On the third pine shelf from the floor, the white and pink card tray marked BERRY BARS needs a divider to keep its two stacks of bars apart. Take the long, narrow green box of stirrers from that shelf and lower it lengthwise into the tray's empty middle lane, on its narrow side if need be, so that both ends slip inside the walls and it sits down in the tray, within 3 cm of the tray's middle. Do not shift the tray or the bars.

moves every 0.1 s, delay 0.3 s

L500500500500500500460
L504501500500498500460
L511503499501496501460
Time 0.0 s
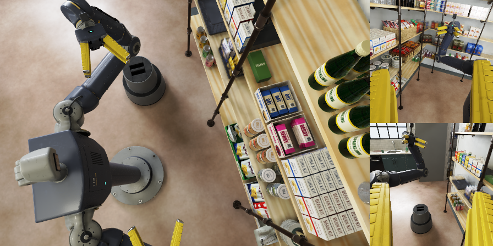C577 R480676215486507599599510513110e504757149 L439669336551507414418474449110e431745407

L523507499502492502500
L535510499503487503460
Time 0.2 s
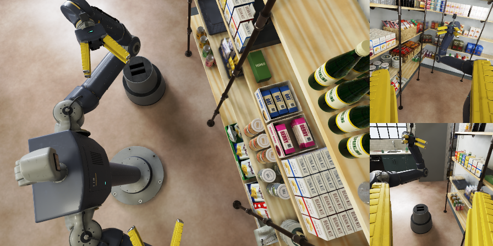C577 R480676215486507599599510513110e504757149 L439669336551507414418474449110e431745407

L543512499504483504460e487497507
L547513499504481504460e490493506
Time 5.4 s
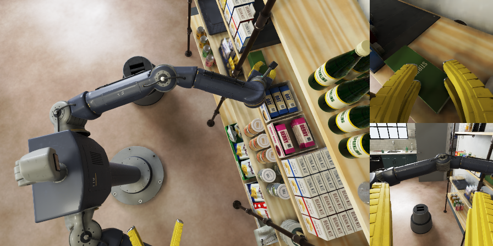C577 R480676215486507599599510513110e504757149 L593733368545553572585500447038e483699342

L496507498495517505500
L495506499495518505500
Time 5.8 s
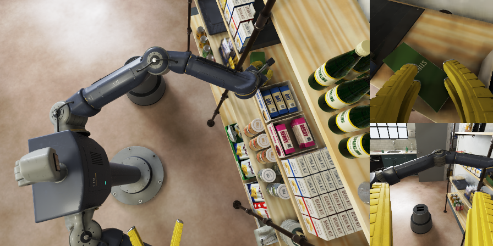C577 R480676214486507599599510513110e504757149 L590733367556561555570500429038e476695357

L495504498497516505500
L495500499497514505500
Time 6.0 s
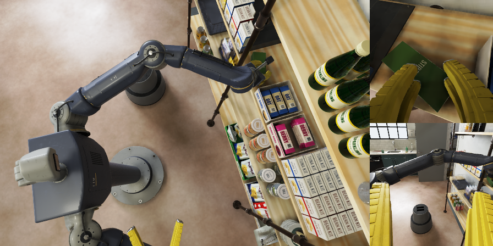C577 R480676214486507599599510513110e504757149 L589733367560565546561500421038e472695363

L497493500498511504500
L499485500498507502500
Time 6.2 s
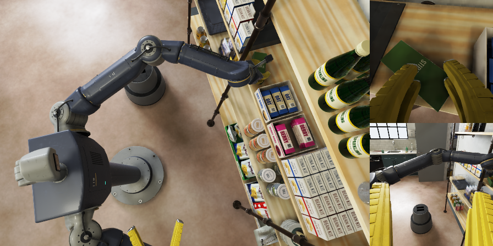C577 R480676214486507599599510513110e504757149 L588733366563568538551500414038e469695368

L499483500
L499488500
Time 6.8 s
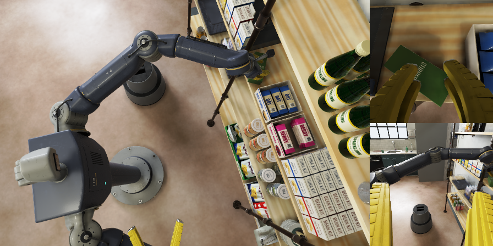C577 R480676215486507599599510513110e504757149 L587727366564572527539500408038e466694372

L500498499500497501540
L499495499499494501540
L498492498498490502540
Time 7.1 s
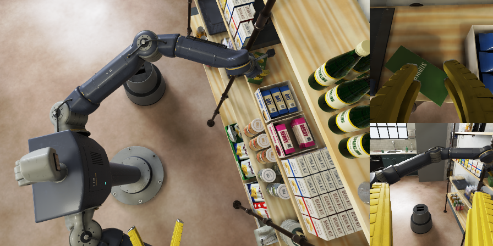C577 R480676215486507599599510513110e504757149 L587727366564572527539500408038e466693371

L497491498498485503540
L497491497498483504540
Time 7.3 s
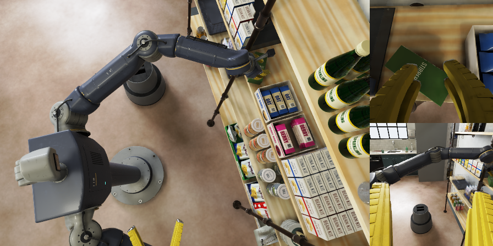C577 R480676215486507599599510513110e504757149 L587727366563572528541500409038e467693371

L497492496497482504533
L495498498497481504500
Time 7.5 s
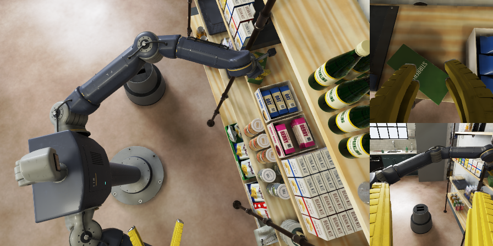C577 R480676215486507599599510513110e504757148 L587725366561573531547499411048e468691368

L496505497497481504500
L497511497497481504500
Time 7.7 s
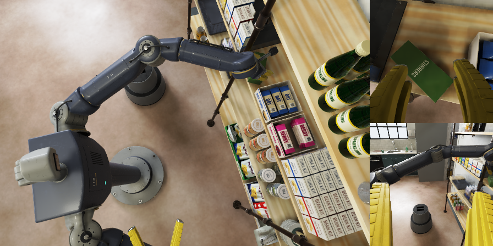C577 R480676215486507599599510513110e504757148 L586723365555575536557499418074e470689363

L497512497498482504500
L497510498499487503500
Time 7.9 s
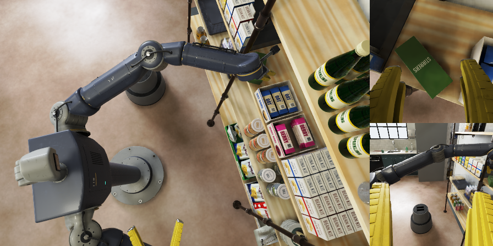C577 R480676215486507599599510513110e504757149 L585722365547578541567498426090e473688356

L497506498499492502500
L498503500499496501500
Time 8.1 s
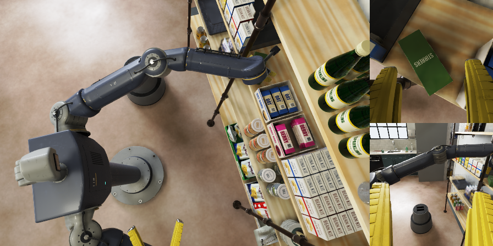C577 R480676215486507599599510513110e504757148 L584724364539580545577498436094e477689349

L500501499500498500500
hold
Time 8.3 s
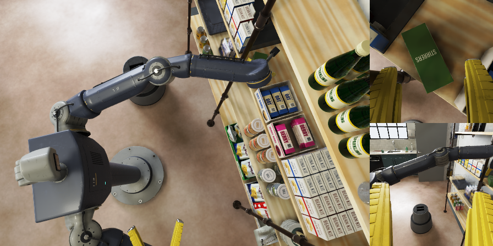C577 R480676215486507599599510513110e504757148 L584727364533581548583499444094e479691343

L500500500
hold
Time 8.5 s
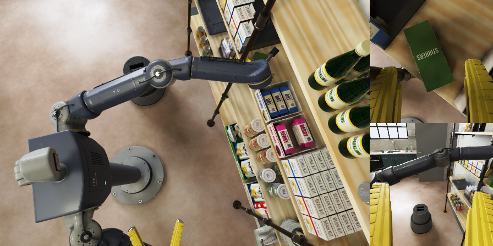C577 R480676215486507599599510513110e504757148 L583727364531582548585500447094e480691342

hold
L500500501
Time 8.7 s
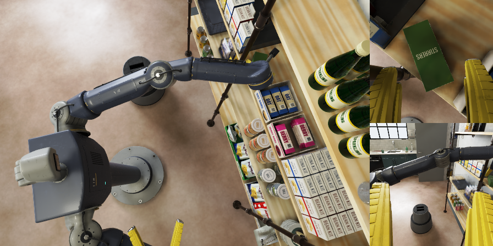C577 R480676215486507599599510513110e504757148 L583727363530582549585500448094e480692341

hold
L500500501
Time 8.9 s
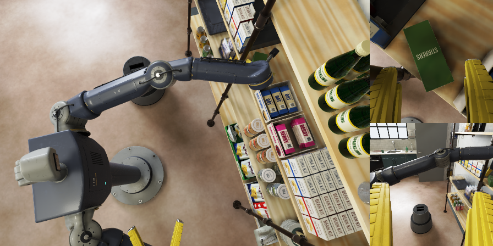C577 R480676215486507599599510513110e504757148 L583727364530582549585500447094e480692341

hold
hold
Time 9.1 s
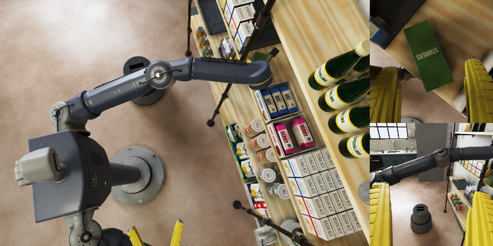C577 R480676215486507599599510513110e504757148 L583727364530582549585500447094e480692341

L501505502501499500500
L503511504501497500500
L505519505502496499500
L505523506502495499500
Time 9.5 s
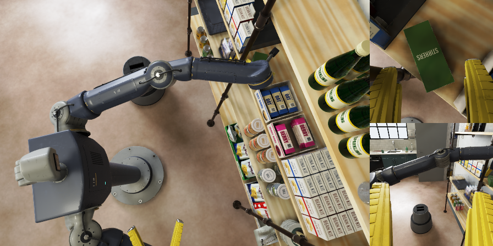C577 R480676215486507599599510513110e504757148 L583727364530582549585500447094e480692341

L504525505502497499500
L504521503
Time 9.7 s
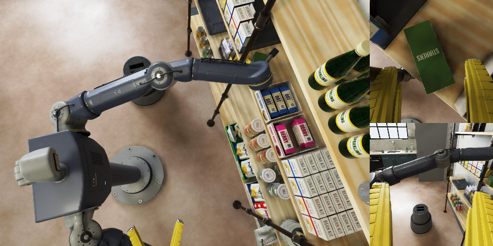C577 R480676215486507599599510513110e504757148 L584729365530582550586500449094e481693340

L503516502
L502510501
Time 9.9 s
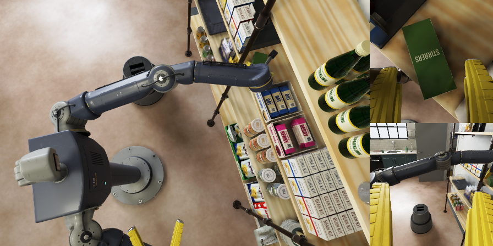C577 R480676215486507599599510513110e504757148 L585734366528581552588500452094e483697339

L501505499
hold
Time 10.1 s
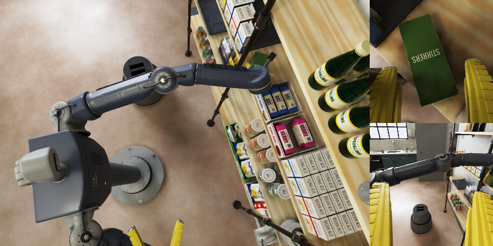C577 R480676215486507599599510513110e504757148 L586739367528580553588500453094e483699339

hold
L500500500500499500460
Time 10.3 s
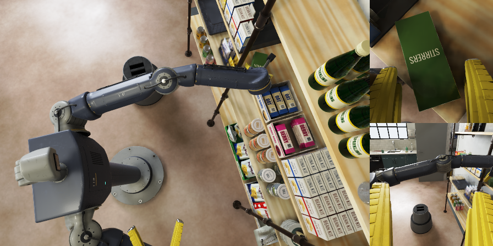C577 R480676215486507599599510513110e504757148 L586741367528580553588500453094e484701339

L500500500500499500460
L500501500500500500460
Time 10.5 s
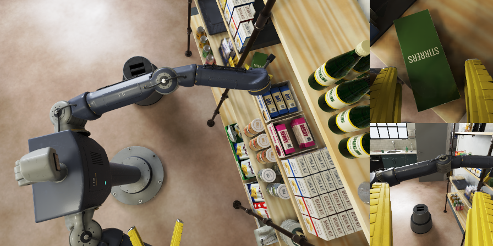C577 R480676215486507599599510513110e504757148 L586742367528580553588500453094e484701340

hold
hold
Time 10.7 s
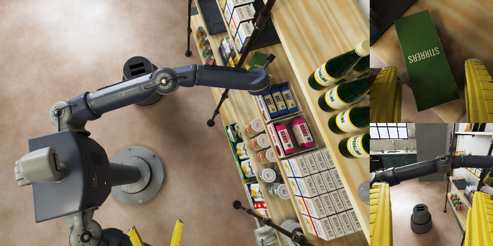C577 R480676215486507599599510513110e504757148 L586741367528580553589500453094e484701339

L500499500500500500460
L500500500500500500470
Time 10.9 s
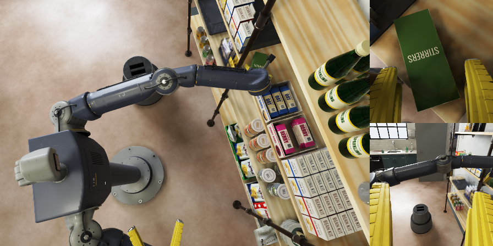C577 R480676215486507599599510513110e504757148 L586742367528580553588500453091e484701339

hold
hold
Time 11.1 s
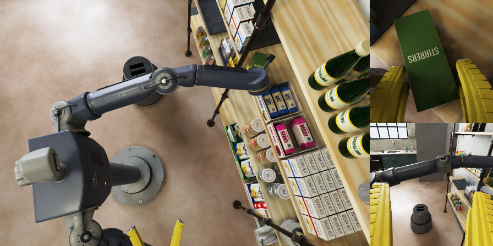C577 R480676215486507599599510513110e504757148 L586742367528580553588500453068e484701339

hold
hold
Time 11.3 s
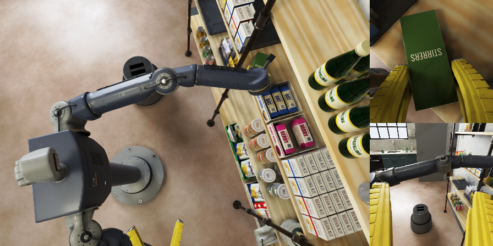C577 R480676215486507599599510513110e504757148 L586741367528580553588500453061e484701339

hold
L499497499499501500500
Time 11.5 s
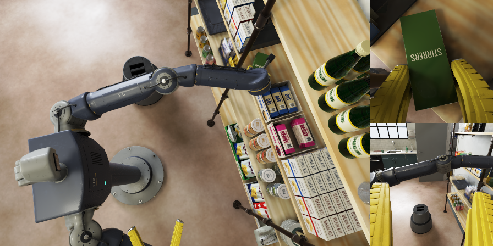C577 R480676215486507599599510513110e504757148 L586741367528580553588500453060e484701339

L498493498499502500500
L495484497498503500500
L492478495496505500500
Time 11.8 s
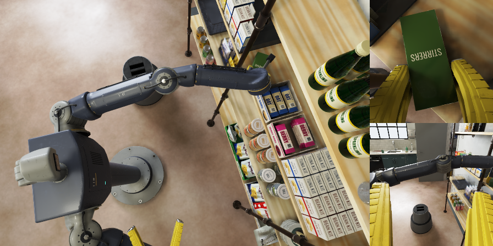C577 R480676215486507599599510513110e504757148 L586741367528580553588500453060e484701339

L488471490494508500500
L485471486492510500500
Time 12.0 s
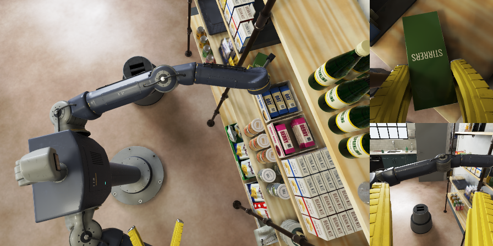C577 R480676215486507599599510513110e504757148 L586740366529580552587499452059e483700341

L489480488494508500500
L495492495
